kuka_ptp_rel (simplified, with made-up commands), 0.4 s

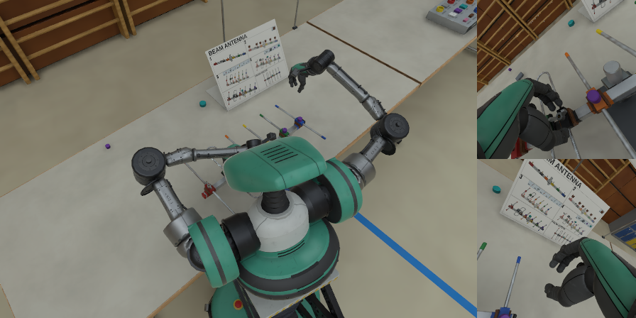R joints 121 77 -84 97 83 -75 20, 580 -407 240, 0 -1 -100, 100 -1 0, 27, tips 15 26 124, 24 68 125, 6 68 125, -10 40 66, -22 39 60. L joints 125 15 -96 122 74 -99 121, 409 -39 138, -1 0 -100, -96 -26 1, 38, tips 15 -20 124, 24 -74 125, 6 -73 125, -10 -41 66, -22 -40 59. Torso joints 137. Base. Camera -236 270 1157, 53 -26 -81, -46 -89 -2

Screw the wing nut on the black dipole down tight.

R: GRIP(26.6)
L: PTP_REL {A1 0.23, A2 3.65, A3 -0.11, A4 0.65, A5 -0.59, A6 0.78, A7 -2.92}
